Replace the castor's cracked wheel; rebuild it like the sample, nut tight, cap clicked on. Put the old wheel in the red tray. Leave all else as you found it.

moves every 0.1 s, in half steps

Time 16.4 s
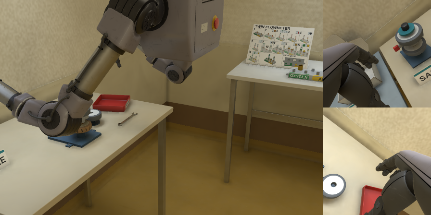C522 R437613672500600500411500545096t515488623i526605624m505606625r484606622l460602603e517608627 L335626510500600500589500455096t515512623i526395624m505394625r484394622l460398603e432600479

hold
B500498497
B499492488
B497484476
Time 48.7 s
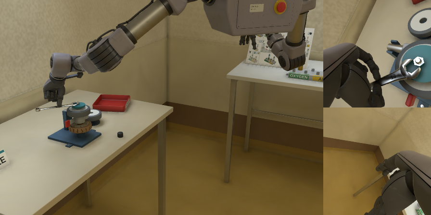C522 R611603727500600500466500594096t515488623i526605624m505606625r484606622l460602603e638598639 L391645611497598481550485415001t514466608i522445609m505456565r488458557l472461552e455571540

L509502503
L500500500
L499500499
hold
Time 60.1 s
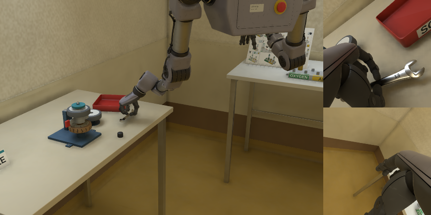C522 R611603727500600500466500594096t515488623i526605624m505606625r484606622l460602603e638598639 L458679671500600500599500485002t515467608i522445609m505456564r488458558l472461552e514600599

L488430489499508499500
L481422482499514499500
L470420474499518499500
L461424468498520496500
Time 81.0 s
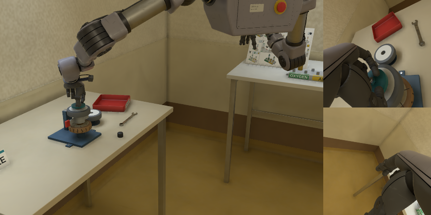C522 R611604727500600500466500594096t515488623i526605624m505606625r484606622l460602603e639598639 L412644615499600500506500400010t517471608i522436610m505457574r489460566l473463560e450556531

L462500508500516500500
L455498512499516501500t499500500
L475498526499516499500
L505500541499516499500
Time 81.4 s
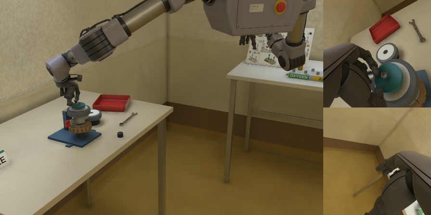C522 R611604727500600500466500594096t515488623i526605624m505606625r484606622l460602603e638598639 L405644618500600500494500400010t515471608i522436610m505457574r489460566l473463560e450563538

L527500529500516500500
L535500504500516500500
L539500485500516500500
L543504481499516499500t504499500
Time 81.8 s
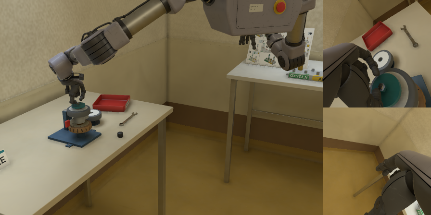C522 R611603727500600500466500594096t515488623i526605624m505606625r484606622l460602603e638598639 L410643621499600500482500402012t510473609i522436610m505457574r489460566l473463560e451564538

L529504478500516497500t507497500
L498502482501514499500
L473502491500510500500t501499500
L472504503t499500500
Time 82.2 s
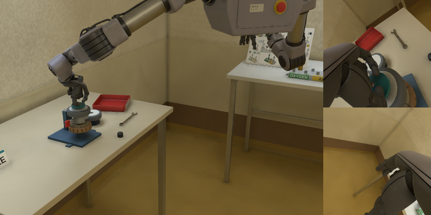C522 R611603727500600500466500594096t515488623i526605624m505606625r484606622l460602603e639598639 L412644617500600500472500404009t517471609i522436610m505457574r489460566l473463560e450562538

L486506509500500500500
Lt499501500
hold
hold
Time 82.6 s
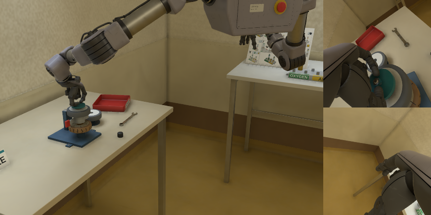C522 R611603727500600500466500594096t515488623i526605624m505606625r484606622l460602603e638598639 L410644618500600500472500404010t516471609i522436610m505457574r489460566l473463560e450565540

L485498507
L472494515
L482494524
L503498523
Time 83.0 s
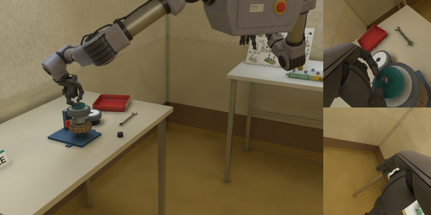C522 R611603727500600500466500594096t515488623i526605624m505606625r484606622l460602603e638598639 L406643621500600500472500404010t515471609i522436610m505457574r489460566l473463560e451567545

L523502508
L531500491
L535500481
L539502477
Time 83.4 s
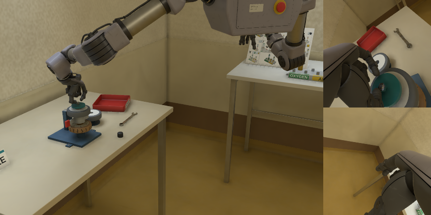C522 R611603727500600500466500594096t515488623i526605624m505606625r484606622l460602603e638598639 L410643621499600500472500404012t511473609i522436610m505457574r489460566l473463560e451565541

L525504468t506498499
L494502463t504497499
L468498478t501499500
L465500502
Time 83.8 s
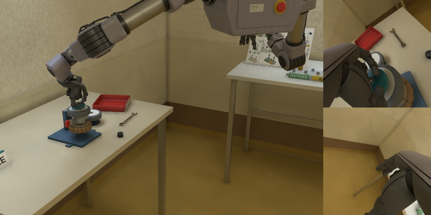C522 R611604727500600500466500594096t515488623i526605624m505606625r484606622l460602603e639598639 L411643615500600500472500404010t517471608i522436610m505457574r489460566l473463560e449559537

L465500519t499500500
L458498524
L478498532
L514500538
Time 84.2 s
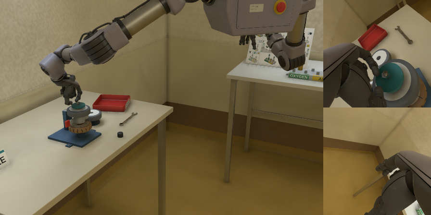C522 R611603727500600500466500594096t515488623i526605624m505606625r484606622l460602603e638598639 L405643620500600500472500404010t516471608i522436610m505457574r489460566l473463560e450566544

L533502521
L535500498
L536500479
L539504477
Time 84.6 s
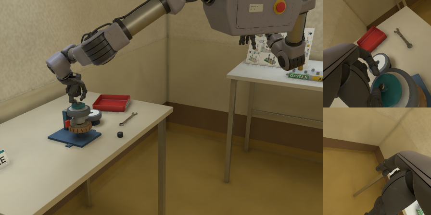C522 R611603727500600500466500594096t515488623i526605624m505606625r484606622l460602603e638598639 L410643621499600500472500404010t509472608i522436610m505457574r489460566l473463560e450565541

L525506466
L498504462t506498500
L470498479t501499500
L462498502
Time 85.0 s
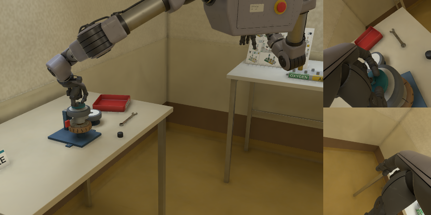C522 R611604727500600500466500594096t515488623i526605624m505606625r484606622l460602603e639598639 L411643615499600500472500404010t517471609i522436610m505457574r489460566l473463560e449559537

L465500519t499500500
L459498522
L481498532
L512500537
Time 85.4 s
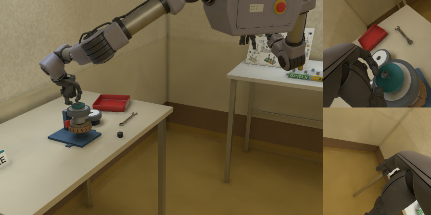C522 R611603727500600500466500594096t515488623i526605624m505606625r484606622l460602603e638598639 L405643619500600500472500404010t516471609i522436610m505457574r489460566l473463560e450566544

L532502522
L534500496
L536500479
L541504478
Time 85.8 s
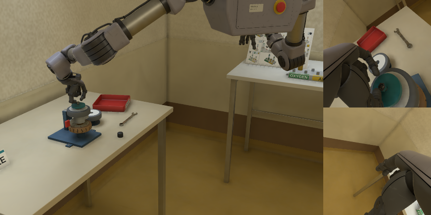C522 R611603727500600500466500594096t515488623i526605624m505606625r484606622l460602603e638598639 L410643621499600500472500404012t510473609i522436610m505457574r489460566l473463560e450565541

L528506477t507498499
L495502482
L473502493t500499500
L473506505
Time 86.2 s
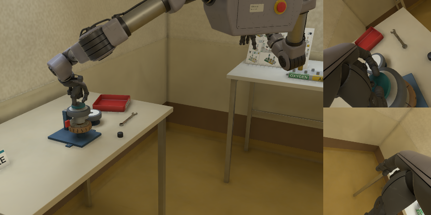C522 R611603727500600500466500594096t515488623i526605624m505606625r484606622l460602603e639598639 L411643617499600500472500404010t517471608i522436610m505457574r489460566l473463560e450562538

L486508509
hold
hold
hold
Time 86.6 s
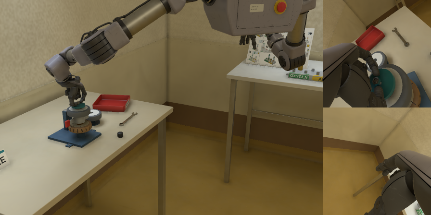C522 R611603727500600500466500594096t515488623i526605624m505606625r484606622l460602603e638598639 L410644618500600500472500404010t516471609i522436610m505457574r489460566l473463560e450565541

Lt500499500i500502500
Lt500496500i500505500
hold
Lt500496500i500505500
Lt500497500i500505500
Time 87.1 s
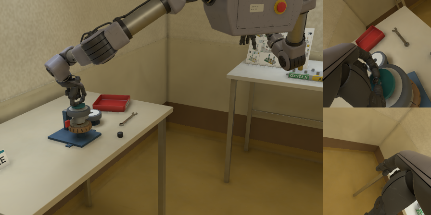C522 R611603727500600500466500594096t515488623i526605624m505606625r484606622l460602603e638598639 L410644618500600500472500404004t516467609i522441610m505457574r489460566l473463560e450565540

Li500505500
Lt500501499i500501499
Lt501498498i500503498m500500498r500500498l500500498
L499500499499496499500t501496497i500503497m500500497r500500497
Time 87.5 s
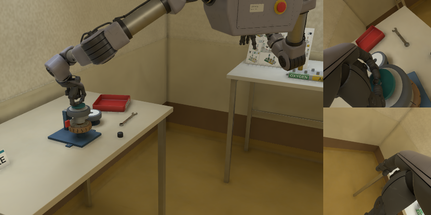C522 R611603727500600500466500594096t515488623i526605624m505606625r484606622l460602603e638598639 L410644618500600500472500404003t515468608i522443610m505457574r489460566l473463559e450565540

L497500500499478499500m500500497l500500497
L497500500500460500500t501495499i500505498m500500497r500500497
L498500496499444501500t500496499m500500497r500500497l500500498
L498500496500436500500m500500497l500500498
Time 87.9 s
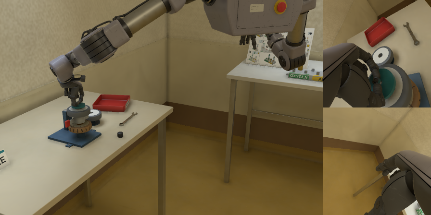C522 R611603727500600500466500594096t515488623i526605624m505606625r484606622l460602603e639598639 L409644618500600499497499400001t516466608i522443610m505457569r489460562l473463556e451562536

L500500497500430500500m500500497r500500497l500500498
L500500497501430501500m500500497l500500498
L500500497501430501500
L500500497501426501500m500500497r500499498l500499498
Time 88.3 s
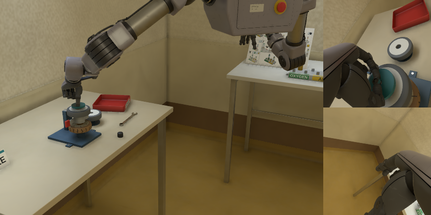C522 R611603727500600500466500594096t515488623i526605624m505606625r484606622l460602603e639598639 L410644618501600499539499408001t515466608i522443610m505457566r489460559l473463554e456566529

L500500497501412501500
L500500497501404501500
L500500497501410501500i500506497m500499499r500499499l500499499
L501500499499428501500
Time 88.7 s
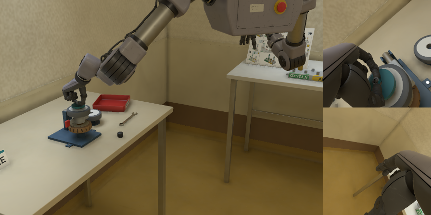C522 R611603727500600500466500594096t515488623i526605624m505606625r484606622l460602603e638598639 L410644617501600500585500448001t515466608i522443610m505457564r488459557l473462552e467580533

L501500499499456501500
Lm500499499r500499499l500499499
hold
L499500499
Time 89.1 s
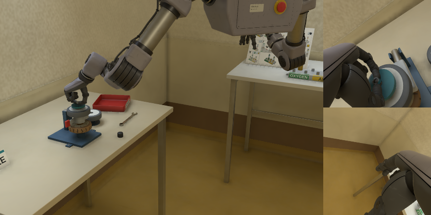C522 R611603727500600500466500594096t515488623i526605624m505606625r484606622l460602603e638598639 L410644617500600500596500472002t515466608i522443609m505455563r488457556l472460551e471585537

L499498499
L499492499
L501486499
L500480500
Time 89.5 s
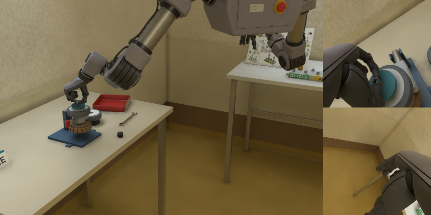C522 R611603727500600500466500594096t515488623i526605624m505606625r484606622l460602603e638598639 L410643617500600500596500472002t515466608i522444609m505455562r488457556l472460551e470584536

L500480497
L498480487
L497486472500498500500
L493502446500494500500
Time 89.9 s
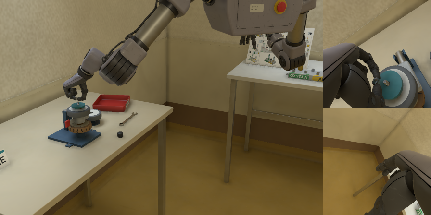C522 R611603727500600500466500594096t515488623i526605624m505606625r484606622l460602603e639598639 L410639615500600500596500472002t515466608i522444609m505455562r488457556l472460551e465578532

L493522427501492499500
L493544412501488499500
L491562411500484500500
L493582415500480500500
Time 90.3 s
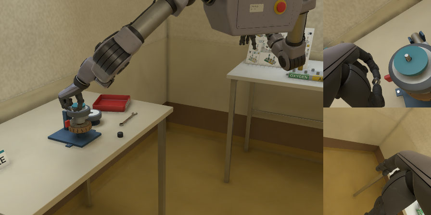C522 R611603727500600500466500594096t515488623i526605624m505606625r484606622l460602603e639598639 L408647598500600500598500480002t515466608i522444609m505455562r488457556l472460551e463569522

L494592425500480500500
L495600442500482500500
L495606456500484500500
L499604472500488500500
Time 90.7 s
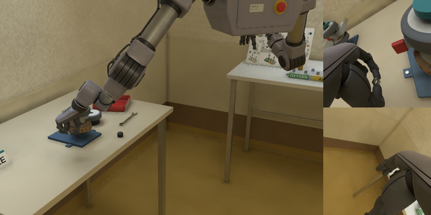C522 R611603727500600500466500594096t515488623i526605624m505606625r484606622l460602603e638598639 L406668585501600501600499494002t515466608i522444609m505455562r488457556l472460551e475582524

L501592484500492500500
L500570494
L500546500
L500528500
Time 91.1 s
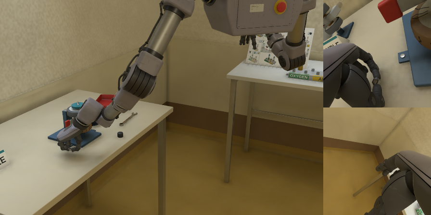C522 R611603727500600500466500594096t515488623i526605624m505606625r484606622l460602603e638598639 L407683583501600501600499497002t515467608i522444609m505455562r488457556l472460551e482591534

L500518500
L500510500
hold
hold
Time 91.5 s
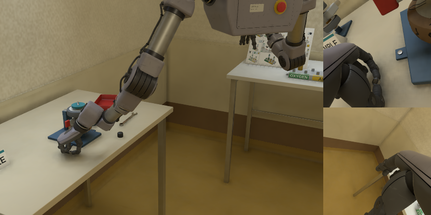C522 R611603727500600500466500594096t515488623i526605624m505606625r484606622l460602603e638598639 L406685583501600501600499497002t515467608i522444609m505455562r488457556l472460551e483593536

Lt502496499
Lt501498500i500502499
Lt499500500i500501500
Lt500501500i500499500
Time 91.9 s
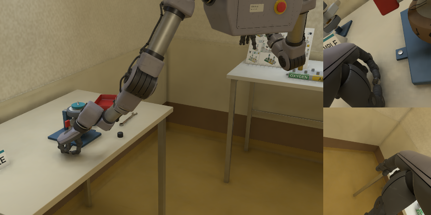C522 R611603727500600500466500594096t515488623i526605624m505606625r484606622l460602603e638598639 L406685583501600501600499497003t515467608i522444609m505455562r488457556l472460551e483593536

hold
Lt500501500i500499500
Lt500502500i500498500
Lt500506500i501493500m500500501r500500501l500500501
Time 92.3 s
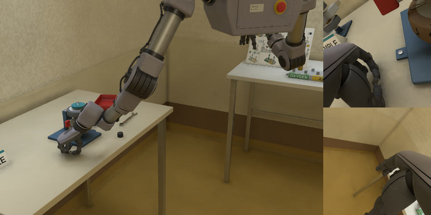C522 R611603727500600500466500594096t515488623i526605624m505606625r484606622l460602603e638598639 L406685582501600501600499497005t515469608i522442609m505455562r488457556l472460551e483593536

Lt501507500i501491500m500501505r500501505l500501504
Lt501506500i501491500m500502507r500503506
Lt501502500i501493500m500502508r500503507l500501505
L500492500t500498501m500500506r500501505l500501504
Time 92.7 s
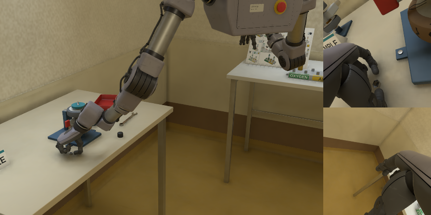C522 R611603727500600500466500594096t515488623i526605624m505606625r484606622l460602603e638598639 L406685583501600501600499497015t516475608i523432609m505457570r489460563l473461556e483593536

L500482500i500498501m500500505r500500504l500501504
L499470499i500502501
L499460501i500504501
L500442506500504500500
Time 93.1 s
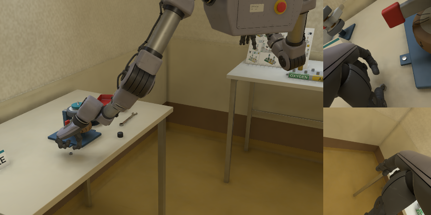C522 R611603727500600500466500594096t515488623i526605624m505606625r484606622l460602603e638598639 L406678583500600501600500497013t515473609i523433610m505457574r489460566l473462559e481589531

L500422514500508500500i500502500
L503404528499514501500
L505394547500522500500
L508394563500526500500
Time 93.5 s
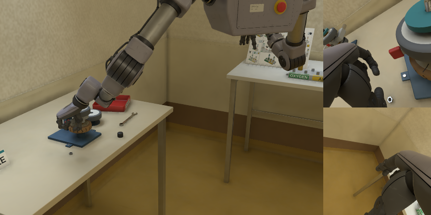C522 R611603727500600500466500594096t515488623i526605624m505606625r484606622l460602603e639598639 L407658590500600501599500485012t515473609i523434610m505457574r489460566l473462559e472578522

L507398573500528500500
L510406582500526500500
L512414589499524499500
L512428589499520499500
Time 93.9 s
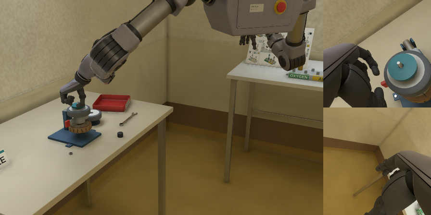C522 R611603727500600500466500594096t515488623i526605624m505606625r484606622l460602603e638598639 L410639607500600500595500468012t515473609i523434610m505457574r489460566l473462559e461567523

L509444580500514500500
L507464562
L505484541500502500500
L503496523
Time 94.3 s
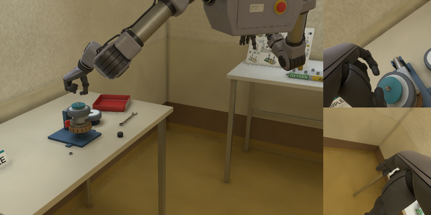C522 R611603727500600500466500594096t515488623i526605624m505606625r484606622l460602603e638598639 L411633618500600500593500463012t515473609i523434610m505457574r489460566l473462559e461574531

hold
hold
hold
Lt500501502i500497502m500499502
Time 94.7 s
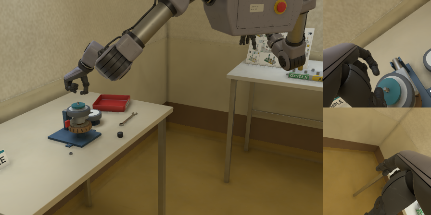C522 R611603727500600500466500594096t515488623i526605624m505606625r484606622l460602603e638598639 L411633619499600500593500463012t515473609i523434610m505457574r489460566l473462559e462575532

Lt499514511i502482505m500496512r500500507l500501502
Lt499537514i504455504m500470535r500489530l500500517
Lt500556501i505448497m500435535r496448547l496475542
Lt501549489i505454489m500421519r493420533l486432536
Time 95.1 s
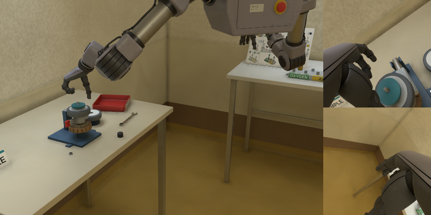C522 R611603727500600500466500594096t515488623i526605624m505606625r484606622l460602603e638598639 L411633619499600500593500463096t514518621i527386614m505414614r487434609l472454592e462575532

Lt501530484i503474488r493421506l483417507
Li501488493r495453488
Lt500504495m500488494
Lm500495498r500496498l499494493
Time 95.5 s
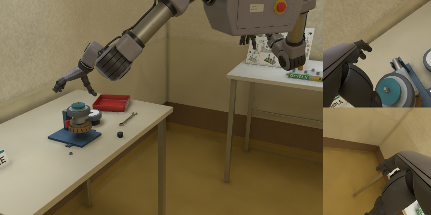C522 R611603727500600500466500594096t515488623i526605624m505606625r484606622l460602603e638598639 L411633619499600500593501463096t515537607i529368604m505370607r481370603l456379587e462575532

L501512501t500497502i500504504m500502504r500504505l501506507
L501530501t500493505i499507507m500508508r501508508l502509509
L503544500501500499500t500492508i499510509m500511509r501511509
L503548500t500489508i499511509m500508506r501508506l501503502
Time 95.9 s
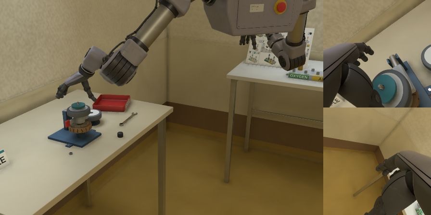C522 R611603727500600500466500594096t515488623i526605624m505606625r484606622l460602603e638598639 L411639619500600500593500463096t515530613i528376612m505378616r482379612l458390597e466580534

L500544500500502500500t500493505i499507505m500506504r501505504l500501500
L500540500i499506504m500504503r500504503l500499499
L500534500i500504503m500503502
L500526500
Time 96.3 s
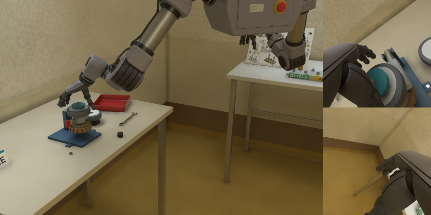C522 R611603727500600500466500594096t515488623i526605624m505606625r484606622l460602603e638598639 L411647619500600500593500462096t515525617i527383618m505383619r483383616l459392599e472586537

L500516500
L500508500t500499500
Lt500501499i500501500
Lt500499500
hold
Li500499500
